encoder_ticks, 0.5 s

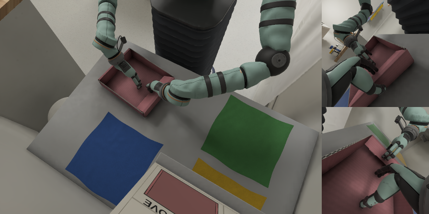R joints 24 21 -30 92 76 -81 -19, 419 -68 814, 1 2 -100, 26 97 2, 76, tips 13 -4 104, 18 84 105, 3 85 105. L joints 48 38 -59 83 112 -65 -44, 432 71 843, -1 -7 -100, 12 99 -7, 41, tips 13 -13 104, 18 -66 106, 4 -67 105. Torso joints 315. Base. Camera 718 282 1598, -30 -21 -93, -51 86 -3
2319,2290,1704,3094,2918,1128,1834,76,13,-4,104,18,84,105,3,85,105,2593,2484,1371,2995,3326,1306,1546,41,13,-13,104,18,-66,106,4,-67,105,315,0,0,2048

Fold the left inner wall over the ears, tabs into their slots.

2322,2287,1700,3082,2912,1127,1835,74,14,-1,105,18,84,105,3,85,106,2595,2481,1365,2988,3317,1304,1550,40,13,-13,104,18,-66,105,4,-65,106,314,0,0,2048
